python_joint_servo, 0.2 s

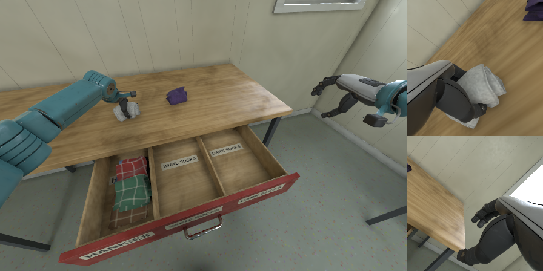R joints 39 62 -1 119 54 -60 21, 596 -360 982, 49 8 -87, 85 15 50, 59, tips 15 10 124, 21 84 125, 4 84 125. L joints 91 30 -70 45 50 -61 39, 763 351 817, 0 -1 -100, -94 -34 0, 21, tips 16 -32 122, 21 -67 124, 5 -70 124. Torso joints 173. Base. Head 0 45. Camera 211 0 1227, 71 0 -71, 0 -100 0
right.servo_j([0.686, 1.074, -0.023, 2.074, 0.938, -1.053, 0.359])
right.gripper.move(0.059)
right.move_thumb(0.015, 0.010, 0.124)
right.move_index(0.021, 0.084, 0.125)
right.move_middle(0.004, 0.084, 0.125)
left.servo_j([1.596, 0.518, -1.214, 0.784, 0.880, -1.059, 0.675])
left.gripper.move(0.021)
left.move_thumb(0.016, -0.032, 0.122)
left.move_index(0.021, -0.067, 0.124)
left.move_middle(0.005, -0.070, 0.124)
torso.move(0.173)
base.move(0.000, 0.000, 0.000)
head.move(-0.002, 0.784)

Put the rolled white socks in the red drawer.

right.gripper.move(0.060)
right.move_thumb(0.015, 0.009, 0.124)
right.move_index(0.021, 0.085, 0.125)
right.move_middle(0.004, 0.085, 0.125)
left.gripper.move(0.019)
left.move_thumb(0.016, -0.032, 0.123)
left.move_index(0.021, -0.065, 0.124)
left.move_middle(0.004, -0.068, 0.124)
